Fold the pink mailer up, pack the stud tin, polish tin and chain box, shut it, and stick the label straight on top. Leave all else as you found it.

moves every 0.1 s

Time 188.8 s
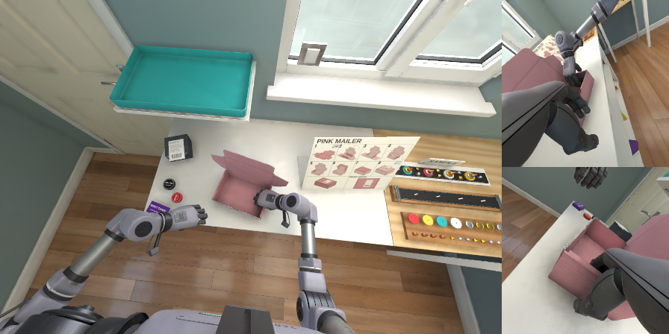C568 R514709283497600501407497536032t515524624i523571625m505570625r487571622l467571610e546650199 L444679261500600500405500470040t515481625i523425626m505426625r487426621l466425609e373615195 E507569

R499493501
R501485500500500500500
R500474500
R500464500
R507463500
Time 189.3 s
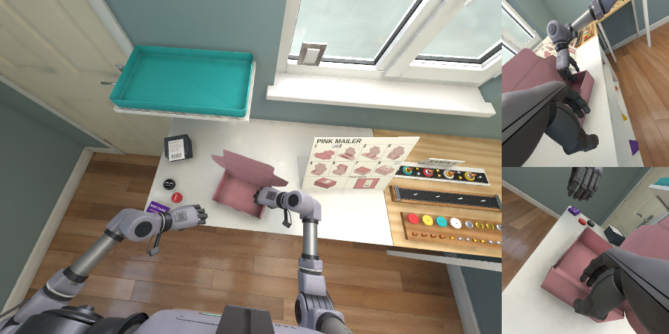C568 R515695283497600502407496537032t515524624i523571625m505570625r487571622l467571610e545650198 L444679261500600500405500470040t515481625i523425626m505426625r487426621l466425609e373615195 E507569

R518468500
R520478501
R511491501
hold
hold
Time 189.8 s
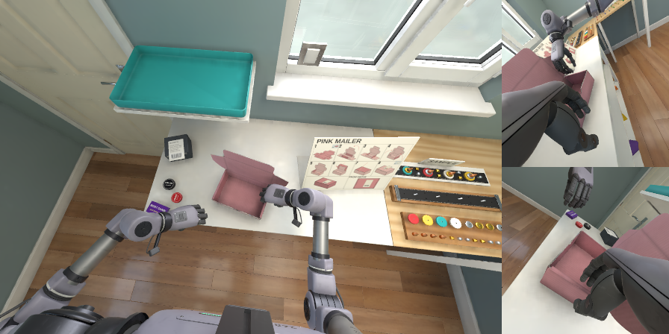C568 R521688283497600501407497536032t515524624i523571625m505570625r487571622l467571610e551651199 L444679261500600500405500470040t515481625i523425626m505426625r487426621l466425609e373615195 E507569

hold
R501505496
R502510494500499500500
R501510495
R501507499
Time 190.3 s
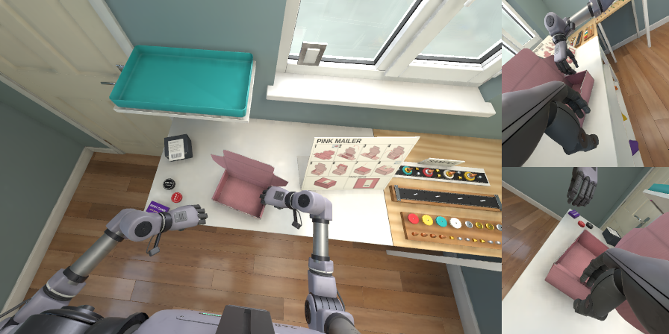C568 R521691282497600501407496536032t515524624i523570625m505570625r487571622l467571610e552651198 L444679261500600500405500470040t515481625i523425626m505426625r487426621l466425609e373615195 E507569

R500506500
R501508499
R501510499i500501501
R502512499m500501501
R502512499
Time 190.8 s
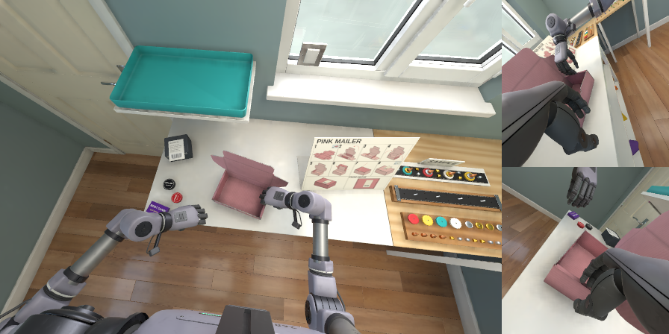C568 R521692282495600502407494535030t515524624i522568624m505569624r487571622l467571610e552651197 L444679261500600500405500470040t515481625i523425626m505426625r487426621l466425609e373615195 E507569

R502510499i500503502
R502505499m500502502
R503498499i500504502
R507490499501504500500m500502501
R512483499502507503500i500501500
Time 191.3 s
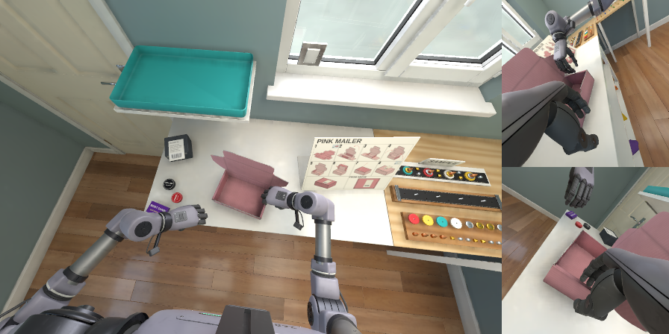C568 R523688282494600503408494539033t515524624i523572626m505571626r487571622l467571610e554650196 L444679261500600500405500470040t515481625i523425626m505426625r487426621l466425609e373615195 E507569

R518484498503510505500i500499499m500499499
R521487498504513506500
R522491498505515507500
R522492498505515507500
R523492498505514508500
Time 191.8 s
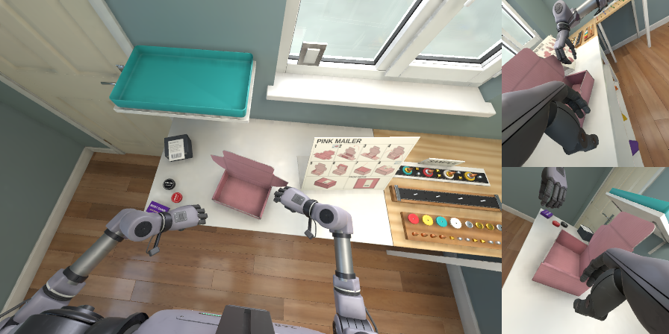C568 R534682281484598513422479559032t515524624i523571625m505570625r487571622l467571610e569648186 L444679261500600500405500470040t515481625i523425626m505426625r487426621l466425609e373615195 E507569

R523492498505514508500
R522492498504514507500
R522492498504515507500
R522493498505515507500
R521493497505514507500
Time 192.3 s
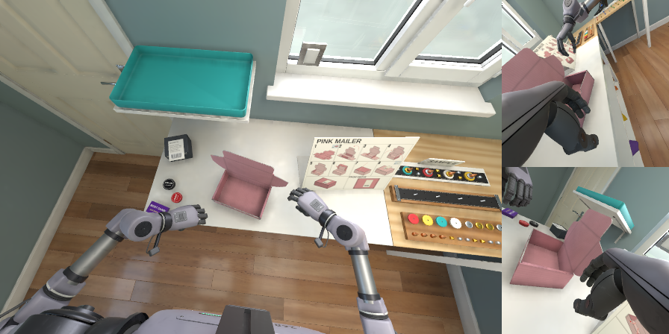C568 R546677280475593527445464575032t515524624i523571625m505570625r487571622l467571610e583640174 L444679261500600500405500470040t515481625i523425626m505426625r487426621l466425609e373615195 E507569

R517494498504512506500
R512496499503509504500
R507498500502505502500
R502500500501501501500
hold
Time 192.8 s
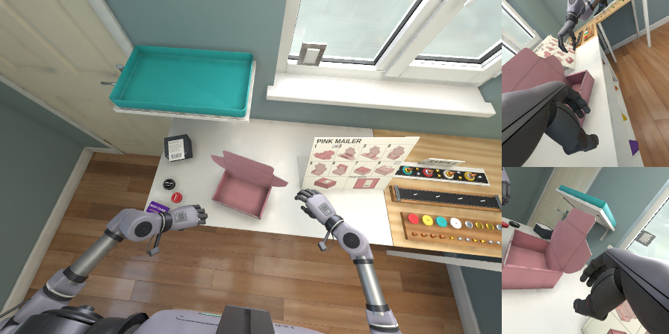C568 R551676280473590533456458579032t515524624i523571625m505570625r487571622l467571610e587636169 L444679261500600500405500470040t515481625i523425626m505426625r487426621l466425609e373615195 E507569

hold
B499499501
B491497504
B479494510
B470492514
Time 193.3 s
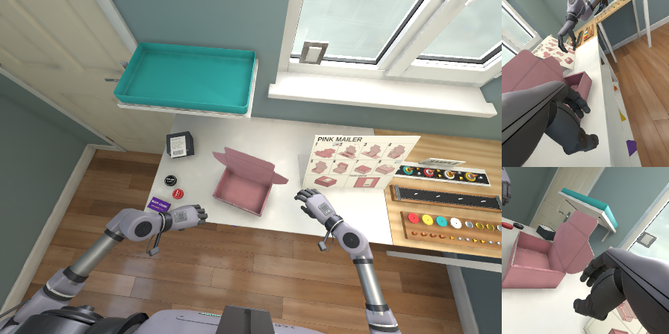C569 R552677277473590533455458579032t515524624i523571625m505570625r487571622l467571610e589638166 L446681257500600500405500470040t515481625i523425626m505426625r487426621l466425609e375617193 E507569

B472493512
B485496506
hold
hold
hold
